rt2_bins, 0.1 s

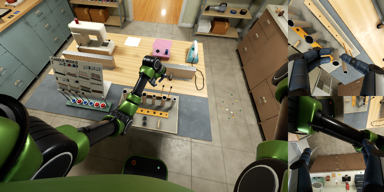R 234 -344 1587, 0 0 -100, 100 0 0, 126, tips 0 -75 146, 12 74 147, -12 74 147. L 636 16 1070, -2 3 -100, 68 -73 -3, 22, tips 0 20 129, 12 -19 130, -12 -19 131. Base. Head 10 59. Camera 102 10 1769, 51 10 -86, 18 -98 0

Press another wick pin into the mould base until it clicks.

0 128 128 128 128 128 128 0 128 128 128 128 128 128 128 128 128 130 121 126 128 128 128 211 128 128 128 128 128 128 128 128 128 128 128 128 128 128
